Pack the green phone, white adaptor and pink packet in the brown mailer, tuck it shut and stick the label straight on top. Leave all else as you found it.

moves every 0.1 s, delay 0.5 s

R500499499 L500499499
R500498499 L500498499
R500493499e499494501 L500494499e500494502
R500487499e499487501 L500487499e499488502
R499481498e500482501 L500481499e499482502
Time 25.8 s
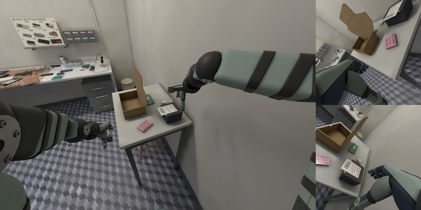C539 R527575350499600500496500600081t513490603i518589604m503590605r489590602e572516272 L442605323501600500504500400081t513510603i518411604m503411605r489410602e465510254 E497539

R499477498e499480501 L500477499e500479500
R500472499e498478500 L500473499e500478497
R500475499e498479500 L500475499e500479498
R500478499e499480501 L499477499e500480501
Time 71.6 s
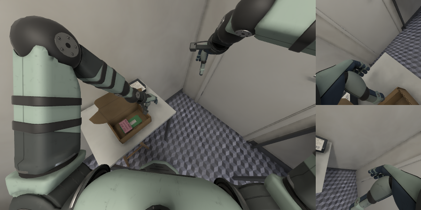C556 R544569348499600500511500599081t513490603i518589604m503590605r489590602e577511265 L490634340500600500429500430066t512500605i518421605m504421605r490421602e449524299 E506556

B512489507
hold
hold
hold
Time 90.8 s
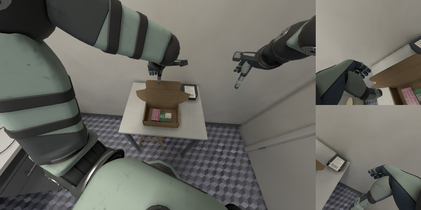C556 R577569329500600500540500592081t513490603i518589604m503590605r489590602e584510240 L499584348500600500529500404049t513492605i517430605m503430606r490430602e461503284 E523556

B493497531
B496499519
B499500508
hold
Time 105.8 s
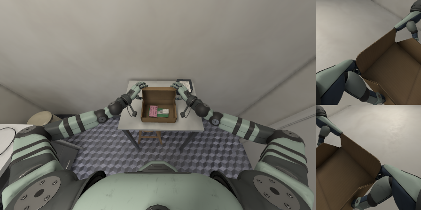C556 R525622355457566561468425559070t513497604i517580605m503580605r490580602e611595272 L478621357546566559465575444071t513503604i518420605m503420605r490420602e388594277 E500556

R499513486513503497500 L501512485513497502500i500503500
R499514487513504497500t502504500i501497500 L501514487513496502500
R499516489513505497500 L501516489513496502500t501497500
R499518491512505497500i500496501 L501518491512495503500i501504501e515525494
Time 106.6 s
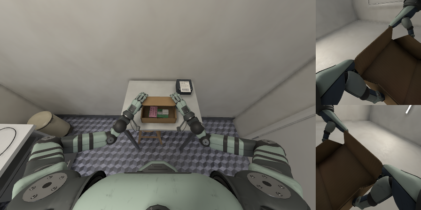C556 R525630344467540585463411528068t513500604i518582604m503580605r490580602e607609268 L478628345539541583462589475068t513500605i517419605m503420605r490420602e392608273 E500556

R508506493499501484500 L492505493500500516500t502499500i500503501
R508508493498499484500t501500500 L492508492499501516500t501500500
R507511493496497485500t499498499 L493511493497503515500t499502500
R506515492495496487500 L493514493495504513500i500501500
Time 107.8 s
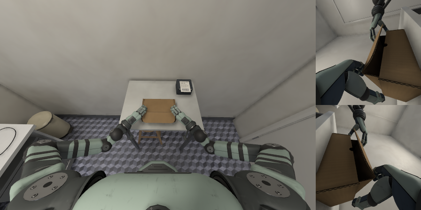C556 R530648335480547586428434519068t513499604i518579606m503580605r490580602e609608264 L473646337525546585427567485068t513501605i518421606m503420605r490420602e389607269 E500556

R502473512499497499500 L498475513499503501500
R502476515499498499500 L498476516
R503478518499498499500 L498478518500502501500
R503480518499498499500 L498479518500502501500
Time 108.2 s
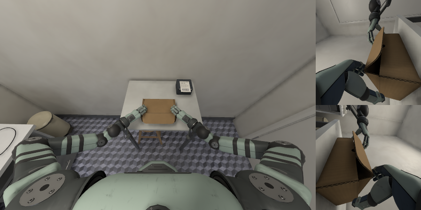C556 R530646337478555581424439520067t513499604i518578605m503580605r490580602e613602264 L472644338527555579422561484067t513501605i518422605m503420605r490420602e386600269 E500556

R502487511 L498487511
L499495503
hold
hold
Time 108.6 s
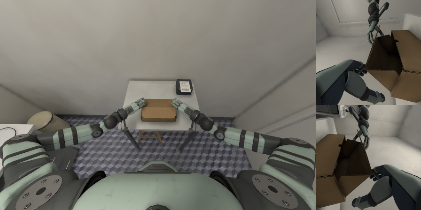C556 R531637342476556579422441519068t513499604i518579605m503580605r490580602e616595265 L472635344529556577421560486068t513501605i518421605m503420605r490420602e383594270 E500556

hold
hold
R500504503495499500500 L504495497496497500500t500497500i500503500m500504500r500503500
R499508508489499500500 L509488495492494499500i500501500m500501500r500504500
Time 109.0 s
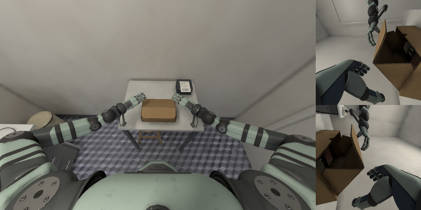C556 R532631347475557578421442518068t513499604i518579605m503580605r490580602e616591267 L471629349530557577420559487068t513501605i518421605m503420605r490420602e383590271 E500556

R498509512485499500500 L513483494490491498500t500491500i500504500m500503500
R498511513483498500500 L515482493488489498500t500498500i500502500
R499513514482498500500 L516482492487489498500t500496500i500503500m500502500
R499513514481499500500e490498517 L517485491487489498500t500502500i501500500
R499512514481499499500 L519488490486488498500i500499500
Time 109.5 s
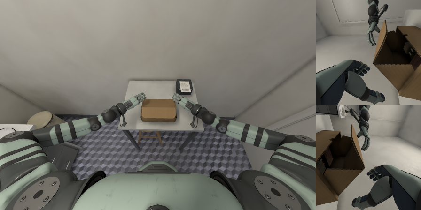C556 R532632347475559576421442519068t513499604i518579605m503580605r490580602e616591267 L472629348528559576421559484067t513500605i518421605m503421605r490420602e383590272 E500556

R499513514481498499500 L520492489486488498500i500499500
R499513515482498500500 L521495489487488498500e523491530
R499513514482499500500 L521497489487488498500
R498512513483499499500 L519499490487488498500
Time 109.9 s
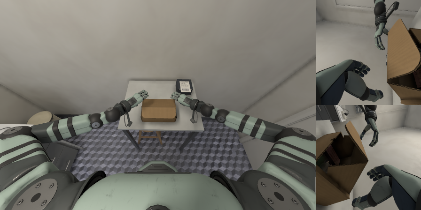C556 R531638353473576560421447531068t513499604i518579605m503580605r490580602e613589273 L477622346520570568426557463058t513495605i517425605m503424605r490424602e384587276 E500556

R499511513484499499500 L517500491488489498500
R498512512485499500500 L517503491488489498500
R497514510485499500500 L518505491487488498500e559473532
R496516506489499500500 L517509491486487499500e558472524
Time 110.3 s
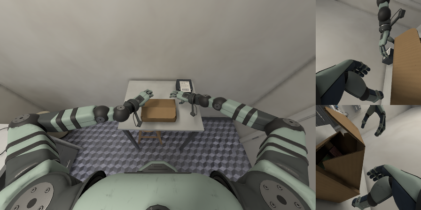C556 R531644359472589536420458542068t513499604i518579605m503580605r490580602e607587282 L486619341512583555436549440060t513497605i518424605m503424605r490424602e392583286 E500556

R494518502494500500500 L515512491486487499500e549474515
R494517497 L512512492488489499500e536481508
R494512494500500499500 L510510493491491499500e527485504
R496507494 L506509495499495497500e517491502
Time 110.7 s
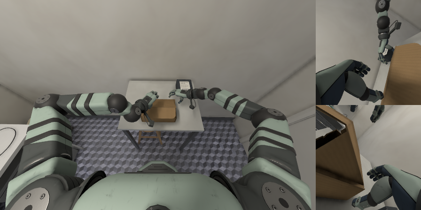C556 R530649363471595515419468549068t513499604i518579605m503580605r490580602e598586291 L493619337508590543447540425060t513497605i518424605m503424605r490424602e411575302 E500556

L501509496508499495500e507494500
L498509498514502493500e504499501
L498509499516502493500e507504501
L499511500514502495500e508507502
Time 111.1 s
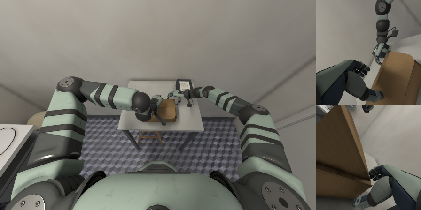C556 R528658365471596501419475553068t513499604i518579605m503580605r490580602e591589295 L501624332504597524464524410060t513497605i518424605m503424605r490424602e431564308 E500556

L500513503512502497500
L499513506
L498511509498499500500
L499509511493499502500t500498500e518465494
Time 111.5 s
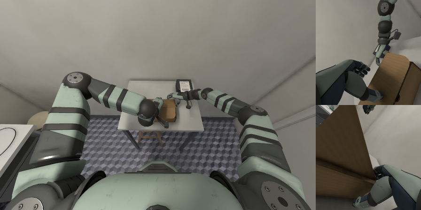C556 R527660364471596501419475552068t513499604i518579605m503580605r490580602e591590295 L503628332510594532468533411060t513497605i518424605m503424605r490424602e437561309 E500556

L501508512491498503500t499497500e512476494
L501508511492499503500
Ri501500500 L500511508495500502500t499495500
L499512504498500500500
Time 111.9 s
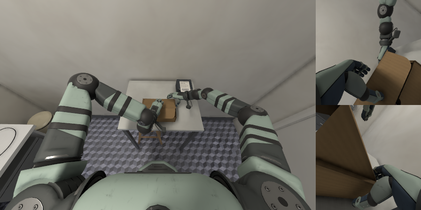C556 R527660364472596501419475553068t513499604i517579605m503580605r490580602e591590295 L503634335516587546469549419062t513499604i518424605m503424605r490424602e440560310 E500556

L499514498t499493501
Ri502500500 L500509494496499501500
L501503493490499504500t500493501
L501500493485498506500i500501500
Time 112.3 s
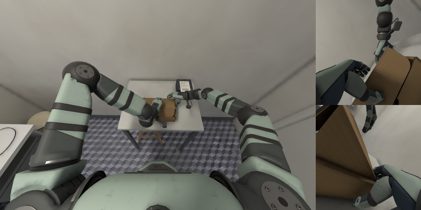C556 R527659364471596501419475553068t513499604i517580605m503580605r490580602e591590296 L503638340512592537469538413064t513500604i518424605m503424605r490424602e445550308 E500556

Ri502500500 L500500493483498506500t501496500m500502500r500502500
R501495500 L500502493482499505500t500496500i500506500m500505500r500505500e495496499
R505489505 L499504494481500504500t501495500m500504500r499500500e493500500
R506480506i499500500 L499508495482500502500t500504500i500501500m500501500r500498500e493506502
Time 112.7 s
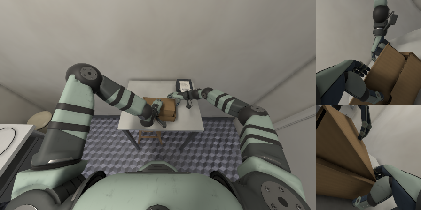C556 R527659364471596501419475553068t513499604i517580605m503580605r490580602e591590295 L503642340511593534468536412062t512499604i518424605m503424605r490424602e446553308 E500556

R504473502 L499511497485500501500
R503470500 L499509497490500500500m501500500
R502480498 Lm501501501
L500501499499500500500
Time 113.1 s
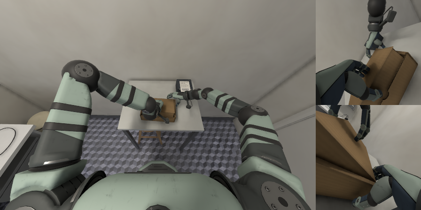C556 R527659364471596501419475553068t513499604i519580605m503580605r490580602e591590295 L503643337502599511469511406057t512493605i517424605m503423605r490426602e445549307 E500556

hold
Lm501502501
L499500499
R499499499
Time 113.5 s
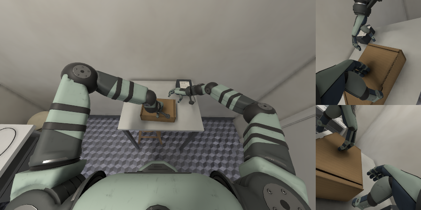C556 R530649366471596502419475552068t513499604i518580605m503580605r490580602e593584295 L503647335500599489469490406060t512496605i517425605m503423605r490424602e443552308 E500556

hold
Lm500501500
hold
L500499499
R499496498 L499497498
